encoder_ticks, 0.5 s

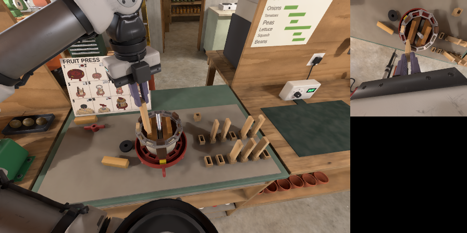R joints -73 111 53 118 53 109 -88, 562 36 1220, 0 -1 -100, 50 -87 1, 11. Torso joints 676. Base. Camera 250 -11 1469, 69 -10 -72, -14 -99 0
1220,3305,2652,3388,2645,3289,1043,11,676,0,0,2048

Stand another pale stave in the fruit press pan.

1158,3309,2697,3406,2668,3246,1111,0,677,0,0,2048
